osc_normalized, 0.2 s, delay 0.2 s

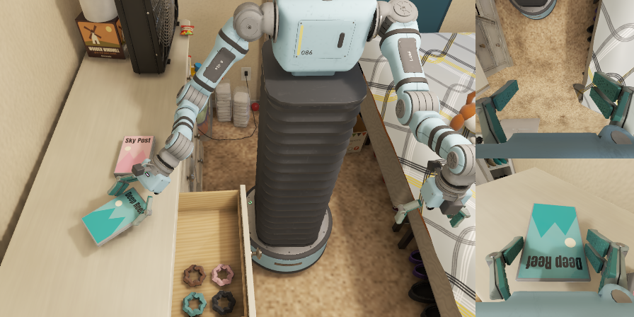R 464 -564 254, 48 -68 -55, -77 -63 11, 105. L 552 212 315, 0 0 -100, 0 100 0, 120. Camera 1007 -251 1087, -65 0 -76, 1 100 -1

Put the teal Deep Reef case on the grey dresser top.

[0.258, 0.013, -0.041, -0.001, -0.008, 0.110, -0.50, 0.000, 0.000, 0.000, 0.000, 0.000, 0.000, -1.00]
